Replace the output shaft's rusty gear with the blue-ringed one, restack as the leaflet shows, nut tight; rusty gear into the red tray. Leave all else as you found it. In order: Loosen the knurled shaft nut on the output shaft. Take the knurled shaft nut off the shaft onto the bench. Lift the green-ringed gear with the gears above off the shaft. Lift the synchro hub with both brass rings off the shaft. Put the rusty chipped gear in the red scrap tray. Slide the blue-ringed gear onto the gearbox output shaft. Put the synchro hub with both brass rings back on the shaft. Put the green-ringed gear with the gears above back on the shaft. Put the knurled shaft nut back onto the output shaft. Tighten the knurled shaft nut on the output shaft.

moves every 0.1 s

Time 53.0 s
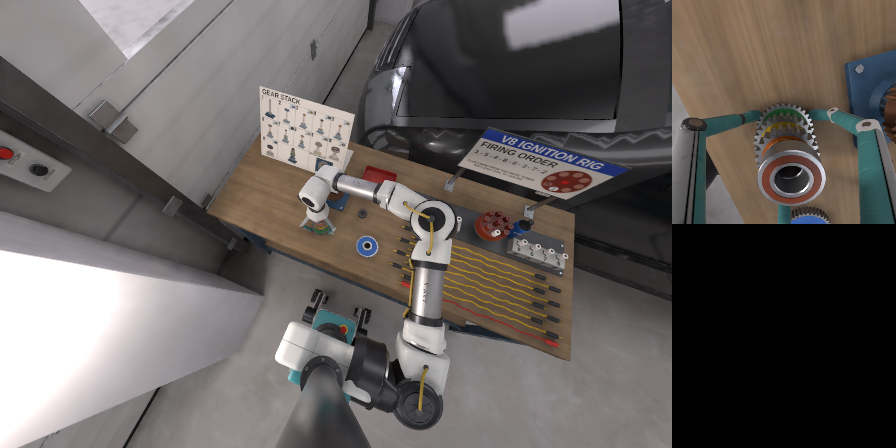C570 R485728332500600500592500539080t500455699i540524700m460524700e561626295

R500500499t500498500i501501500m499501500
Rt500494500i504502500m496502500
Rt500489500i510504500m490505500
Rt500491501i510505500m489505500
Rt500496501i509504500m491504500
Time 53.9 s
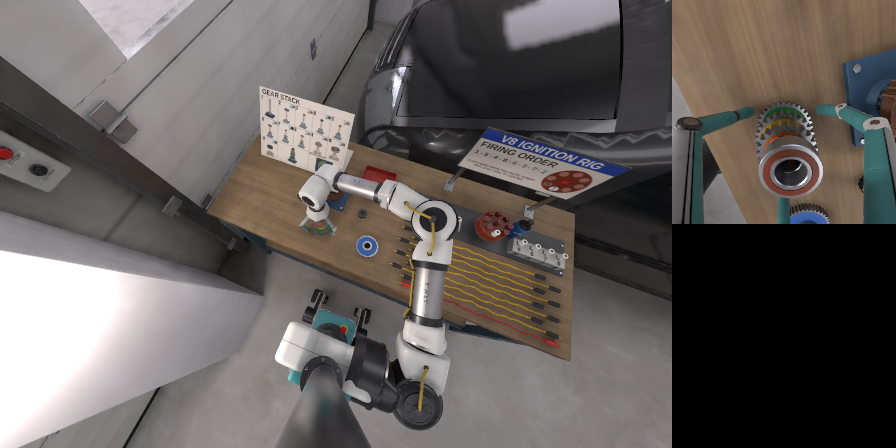C570 R486726332500600500592500539104t500445700i552530699m447530700e562625294

R499448499t500517499i479488499m521488499e503475491
R499439499t500499500i497499501m503498500
R499435500t500508499i490494499m509495499
R499434501t500499500i500500501m501500500
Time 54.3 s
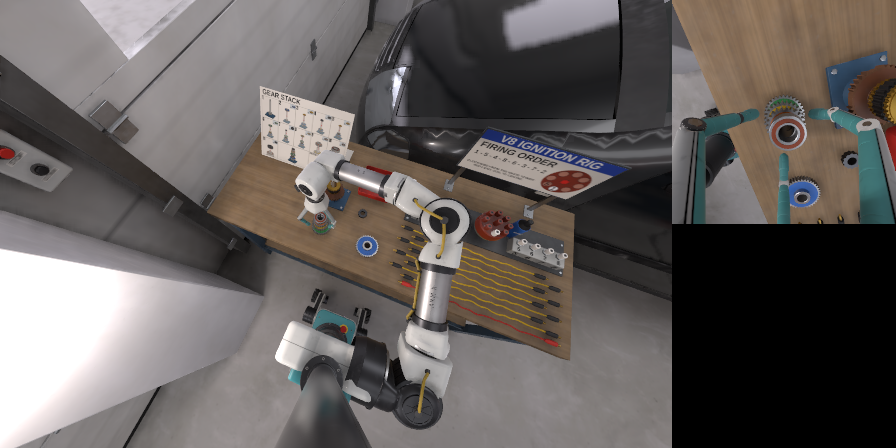C570 R486707332500600501592500539085t500451700i542524700m457524699e563616291

R500434504t500504500i497498500
R502435510e494475489
R505437516
R508441525
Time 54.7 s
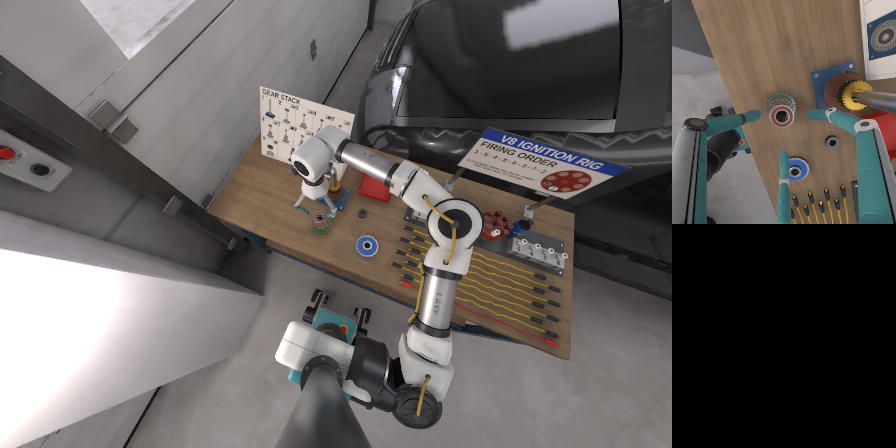C570 R487686335500600500592500539076t500455699i539522700m462522699e562607287

R511446532
R514453540
R517460546
R519471552
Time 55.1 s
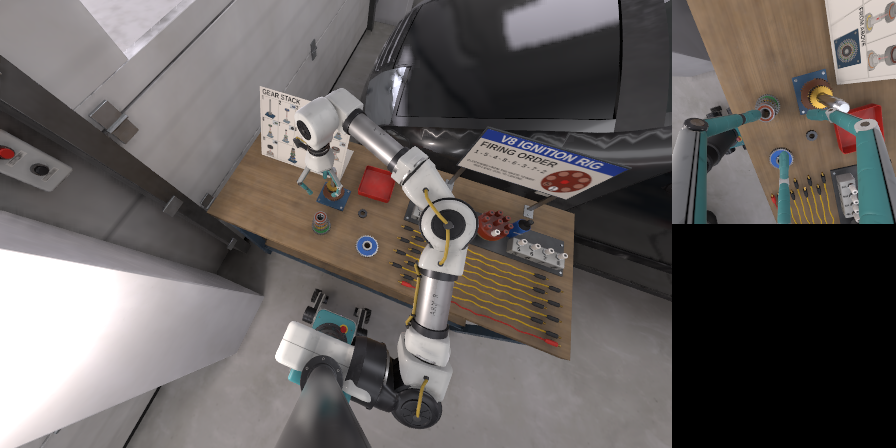C570 R491669348500600500592500539076t500455699i539522700m462522699e557605287

R520482555
R518501551
R515518542
R510537527
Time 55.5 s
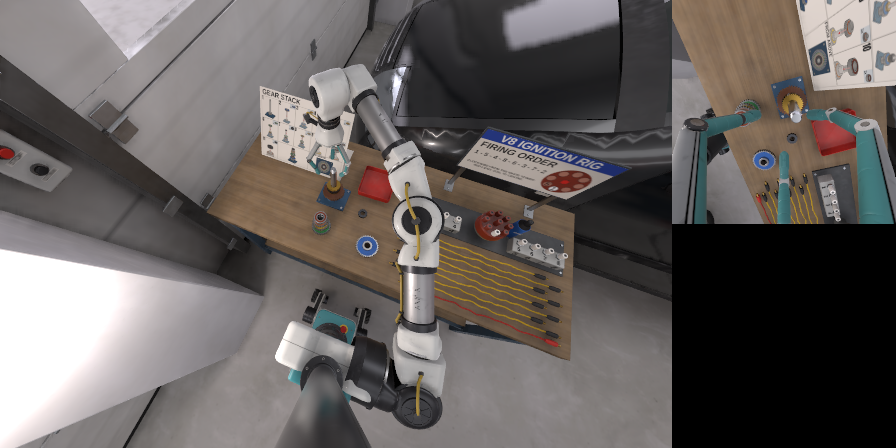C570 R497666363500600499592501539076t500455699i539522700m462522699e546613292

R505550514
R501559504
R500562500
R500562498e515523508
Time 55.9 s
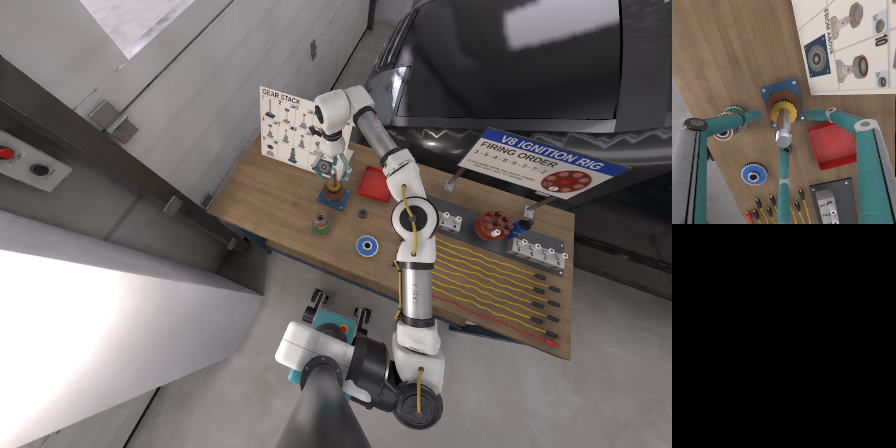C570 R499686369501600500592500539076t500455699i539522700m462522699e549621295

R500560498e512524507
R499552498e508523506
R499544499t500503500i497499500m502498500e505521505
R499533499t500508500i493496500m507496500
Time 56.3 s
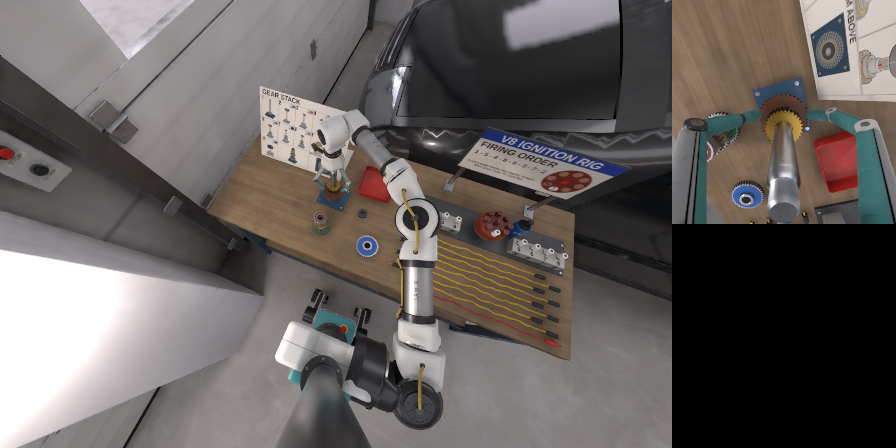C570 R499703369501600500592499539076t500455699i539522700m462522699e553628296

R499523499t500512500i489494500m510494500
R499513498t500512500i489494500m510494500
R499506499t500512500i489494500m510494500
Rt500501500i499499500m501500500
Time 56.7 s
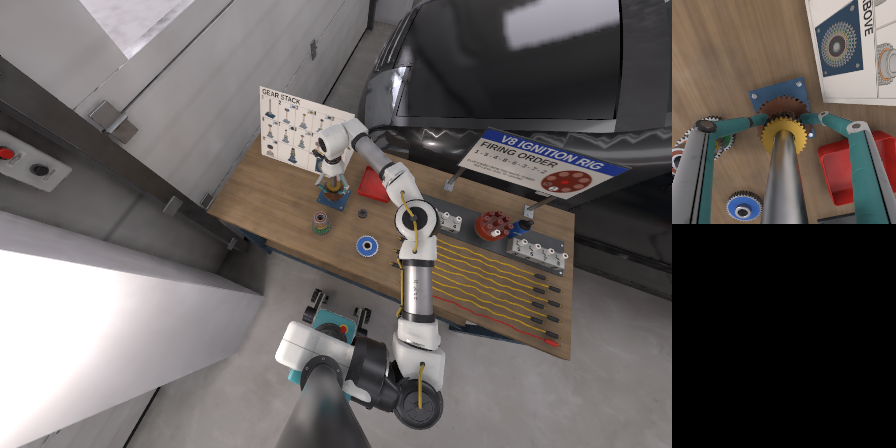C570 R499711369500600500592500539053t500468700i528517700m472516700e553631297

Rt500512497i485490495m515492496
Rt500524492i470482488m529483489
Rt500533489i460476483m540477484
R499494499i461477483
